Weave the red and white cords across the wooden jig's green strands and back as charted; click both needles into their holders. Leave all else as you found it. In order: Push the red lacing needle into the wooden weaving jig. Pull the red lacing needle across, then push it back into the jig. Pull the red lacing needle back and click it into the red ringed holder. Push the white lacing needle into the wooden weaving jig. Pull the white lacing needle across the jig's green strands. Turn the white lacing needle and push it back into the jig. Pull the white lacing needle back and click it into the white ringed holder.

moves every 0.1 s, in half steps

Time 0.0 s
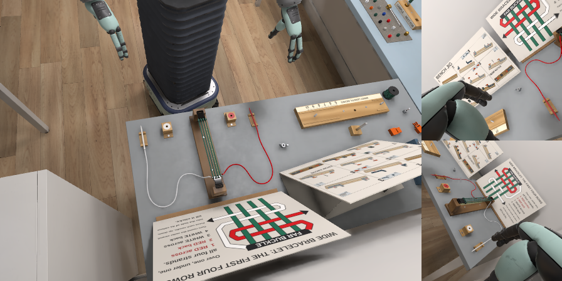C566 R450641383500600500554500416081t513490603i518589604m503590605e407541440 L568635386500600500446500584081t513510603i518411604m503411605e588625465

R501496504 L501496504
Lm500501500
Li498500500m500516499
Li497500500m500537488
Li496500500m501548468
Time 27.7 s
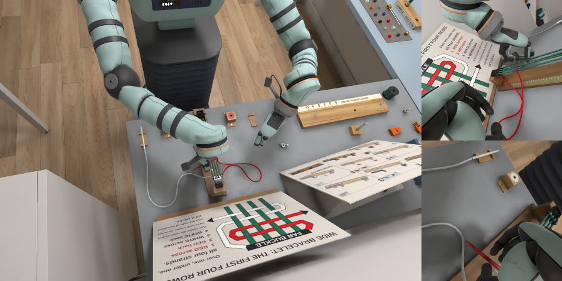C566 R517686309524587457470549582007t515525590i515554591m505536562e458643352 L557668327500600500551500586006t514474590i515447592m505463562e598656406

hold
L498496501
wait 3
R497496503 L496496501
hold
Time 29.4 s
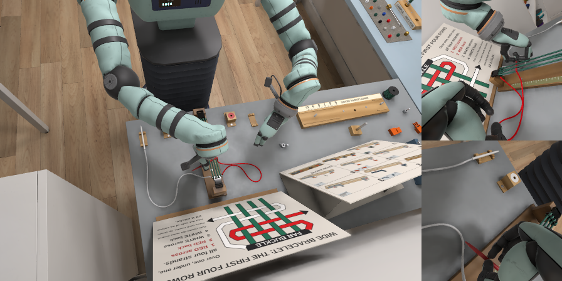C566 R516686309524587457470549582000t515531590i515547592m505536562e457643352 L557667327500600500551500586006t514474590i515447592m505463562e597656405

Rt500503500i501495500
Rt500504500
Rt500501499i500498499
Rt500503498i500496497m500500498
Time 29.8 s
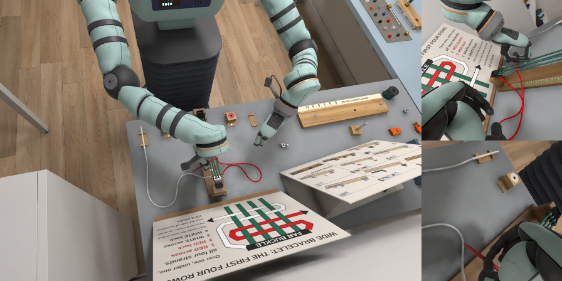C566 R516686310524587457470549582000t515532591i516544593m505536562e457643352 L557667327500600500551500586006t514474590i515447592m505463562e597656405

Rt501505497i501494496
Rt501506497m500500497
Rt501507497i502493496m500500497
Rt501508496i502492495
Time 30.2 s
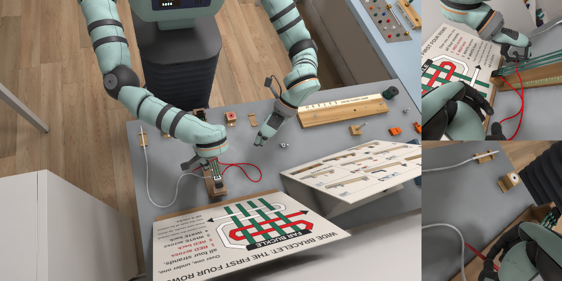C566 R516686309524587457470549582000t515532591i517544592m505537559e457643352 L557667327500600500551500586006t514474590i515447592m505463562e597656405

Rm500500497
Rt501506497i499494496
Rm500500497
hold
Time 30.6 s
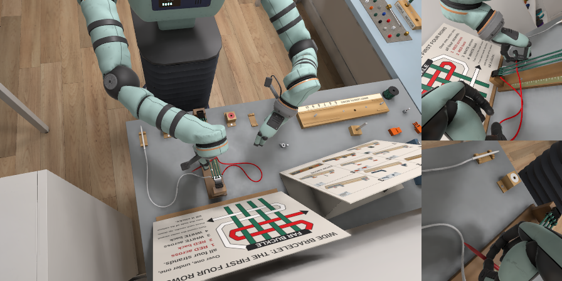C566 R516686309524587457470549582000t515532591i517544592m505537556e457643352 L557667327500600500551500586006t514474590i515447592m505463562e597656405

Rm500500498
hold
Rm500501498
hold
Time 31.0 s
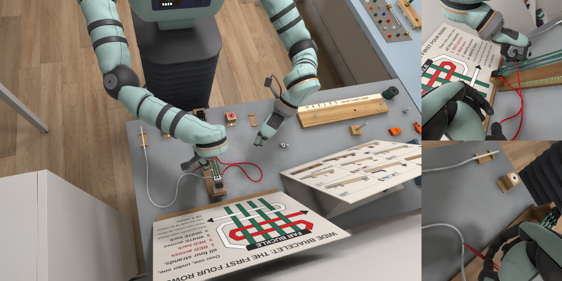C566 R516686310524587457470549582000t515532591i518544592m505537553e457643352 L557667327500600500551500586006t514474590i515447592m505463562e597656405

hold
hold
hold
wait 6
R489496497499498503500
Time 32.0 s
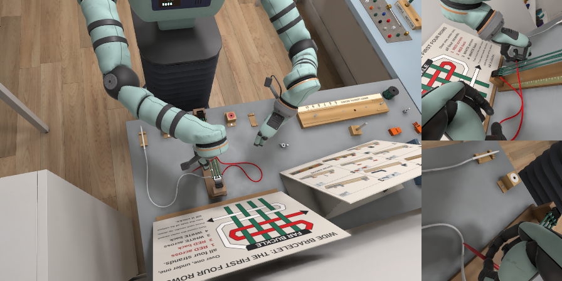C566 R516686310524587457470549582000t515532591i518544592m505538553e457643352 L557667327500600500551500586006t514474590i515447592m505463562e597656405

R479496492497498505500
R469494487495500510500
R459492483493502513500e491500499
R448484493492514513500
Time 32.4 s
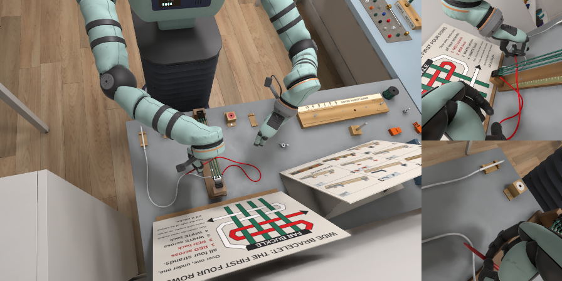C566 R510685306518587454467549581000t515532591i518544592m505538553e455643351 L557667327500600500551500586006t514474590i515447592m505463562e597656405

R439476506488528514500
R433470514486534517500t502507497i500492495
R430466518488538516500t502508496i500491494
R431464519488540516500t502509495i501490493
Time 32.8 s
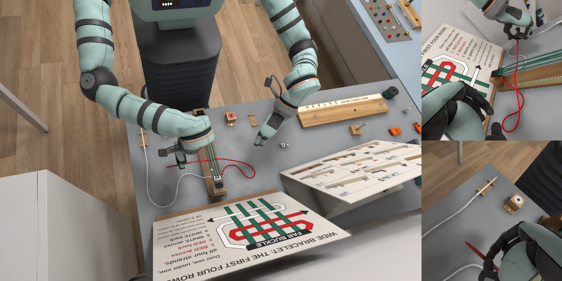C566 R496680308497583444481554582000t514532591i516544593m505538553e442640348 L557667327500600500551500586006t514474590i515447592m505463562e597656405

R429466520488540516500t503511494
R428466516488540516500t503512493i502488491
R425464515488538514500i503488491
R418462513493526511500
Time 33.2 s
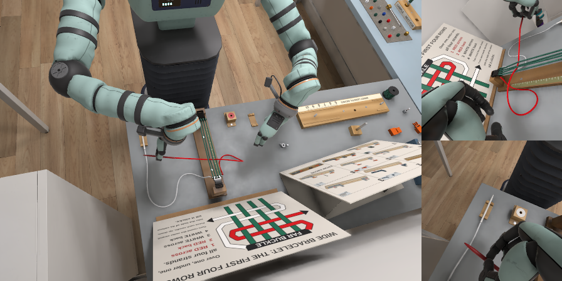C566 R480673311471575441497561579000t514532591i516544593m505538553e429630345 L557667327500600500551500586006t514474590i515447592m505463562e597656405

R411460509497512505500
R403460505e418458511
R401460504
R398460502
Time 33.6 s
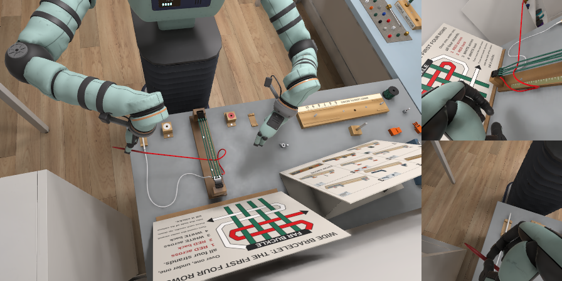C566 R459664312466573441500563578000t514532591i516544593m505538553e411621347 L557667327500600500551500586006t514474590i515447592m505463562e597656405

R401460504
R403460503t504511494i503489492
R402460501t503509495i502490493
R403460503t503506497i501494495m500500499
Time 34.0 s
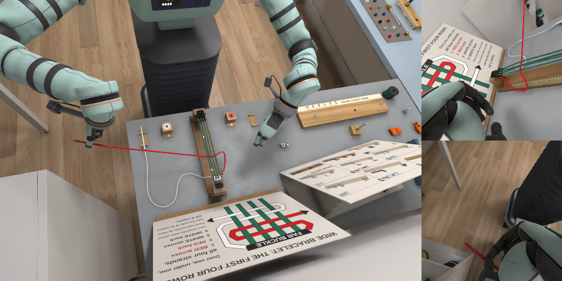C566 R438656312467574441500562578000t514532591i516544593m505538553e393614356 L557667327500600500551500586006t514474590i515447592m505463562e597656405

R404462502
R413464504e450486543
R424468505i501494496
R439474504
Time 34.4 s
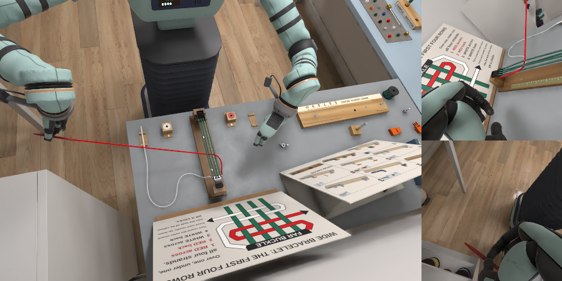C566 R419649313467574441500562578000t515532591i516544592m505538552e382610366 L557667327500600500551500586006t514474590i515447592m505463562e597656405

R451478503 L501498502
R465484502
R482492503500502500500
R511504503500502494500i501493496
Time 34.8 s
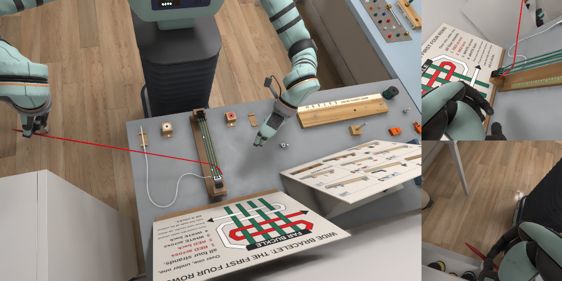C566 R411646313466574442501562578000t515532591i516544592m505538552e378608370 L557668327500600500551500586006t514474590i515447592m505463562e597656405

R539514503498504486500t503507497i502492495m500500501
R565526501497506476500t502509496i502491494
R586536500497508470500t501507497i501493496
R592534499497516470500
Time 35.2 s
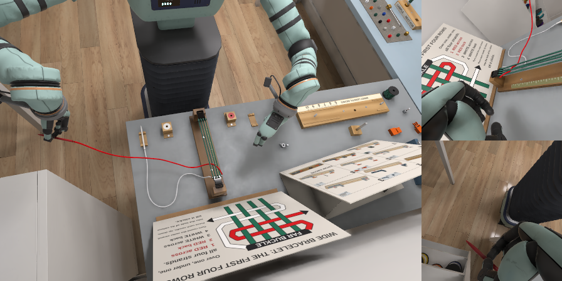C566 R424652313476578442514562577000t516532591i516544592m505537553e381613366 L556667327500600500551500586006t514474590i515447592m505463562e597656405

R590526499498528473500t501508496i502492495
R584518499501544483500t501509495i502491494
R579510498505558488500t501510494i502490493
R577506497505566490500t502511494e555512460
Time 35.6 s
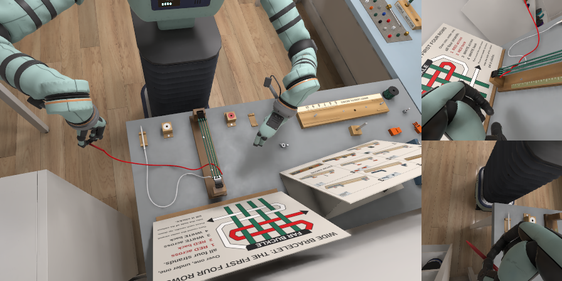C566 R442657312469582451546558567000t516532591i516544592m505538553e390618358 L556667327500600500551500586006t514474590i515447592m505463562e597656405

R572506496506566492500t502512493i503488492e556518464
R570506497508566491500e553516469
R570506497507566489500
R566506496505566490500
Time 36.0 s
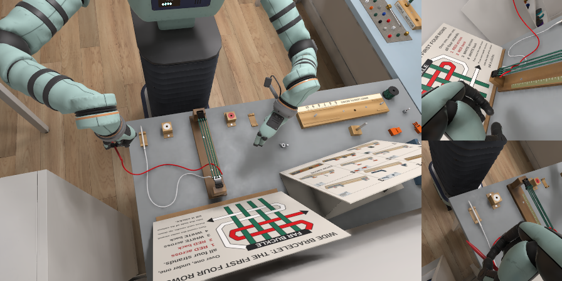C566 R457660311455586476577551539000t516532591i516544592m505538553e401620351 L557668327500600500551500586006t514474590i515447592m505463562e597656405

R561508496504566492500
R558512497498564492500
R554514498490562495500
R550514499488562495500
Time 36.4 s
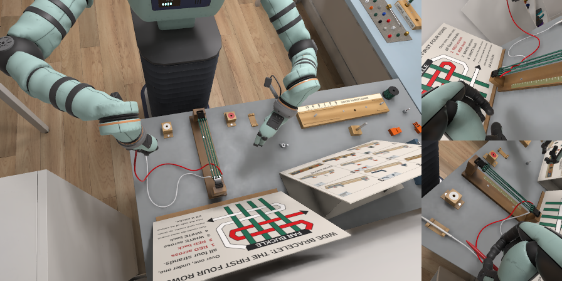C566 R470663311453588498588547497000t516532591i516544592m505538553e408620348 L557667327500600500551500586006t514474590i515447592m505463562e597656405

R548516500486562496500
R546520500487562498500
R546518498487562498500
R546518498486562496500
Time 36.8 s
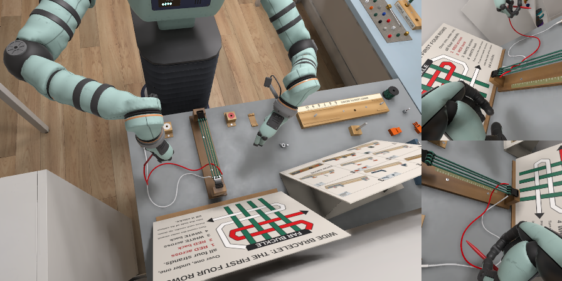C566 R481667311456589511576544452000t516532591i516544592m505538553e415620346 L557667327500600500551500586006t514474590i515447592m505463562e597656405

R544518499486560496500
R544518499487562498500
R544518501487562498500
R544518501487562498500
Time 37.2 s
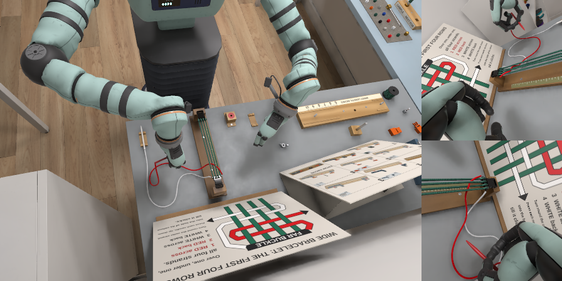C566 R491672310465591521546536419000t516532591i516544592m505538553e424619344 L557667327500600500551500586006t514474590i515447592m505463562e597656405

R542516500487560498500
R542514501485556500500
R544512505487546504500
R542504508488526514500
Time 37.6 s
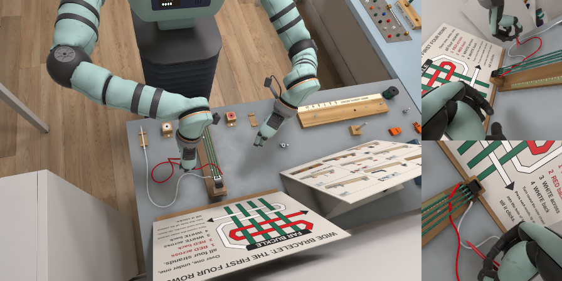C566 R501676310474593525509528404000t516532591i516543592m505538553e438618343 L557667327500600500551500586006t514474590i515447592m505463562e597656405

R536498510492510521500t500509495i502491494
R524494509495502518500t500507496i502492495m500500499
R513494507495498512500t500506497i501494496
R506496505497498505500
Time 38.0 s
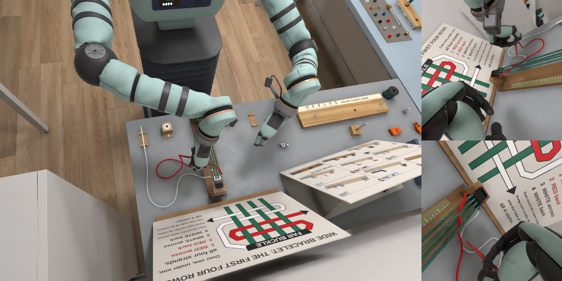C566 R507676312463590522502524403000t516532591i516544592m505538552e451616345 L557668327500600500551500586006t514474590i515447592m505463562e597656405

hold
hold
hold
hold
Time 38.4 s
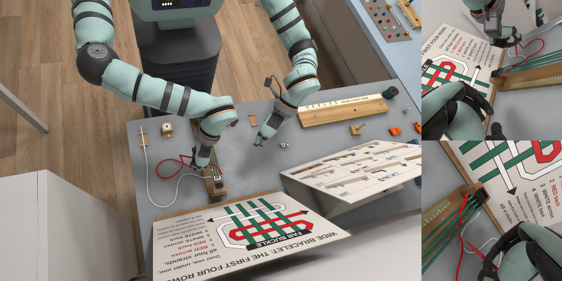C566 R507676312462590521502524403000t516532591i516544592m505538552e451616345 L557668327500600500551500586006t514474590i515447592m505463562e597656405

hold
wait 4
R498496501503494497500
R498496501508486493500
R498496501510484493500
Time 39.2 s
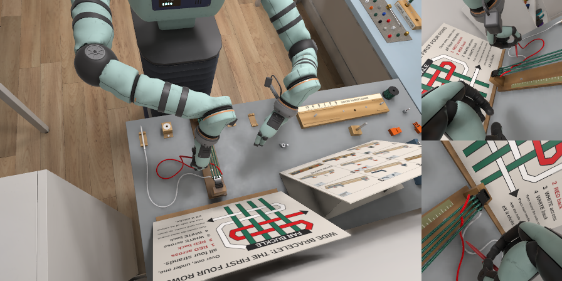C566 R507676312463590522507527404000t516532591i516544592m505538552e450617344 L557668327500600500551500586006t514474590i515447592m505463562e597656405

R500496500506486494500
R512496505503490503500
R521494508500496513500
R521494508496500514500
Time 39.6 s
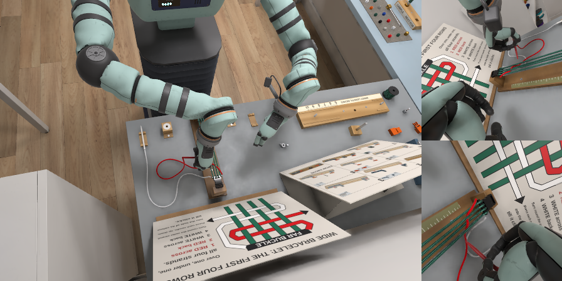C566 R509676312459589522514530406000t516532591i516544592m505538552e453617345 L557667327500600500551500586006t514474590i515447592m505463562e597656405

R515496508497500509500
R506500505497500509500
R501504502497500509500
R499508503
